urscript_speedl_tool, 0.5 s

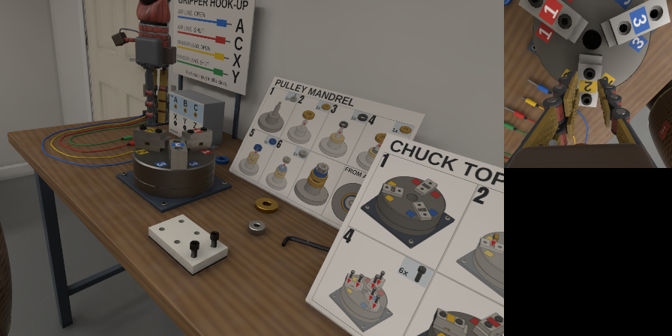R -210 239 786, 0 100 0, -9 0 -100, 26. Camera 408, 5 41 91, 99 -11 0

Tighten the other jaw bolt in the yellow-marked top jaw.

speedl(in_tool([-0.027, -0.006, 0.000, 0.00, -0.01, -2.17]), a=5)
rq_move(204)
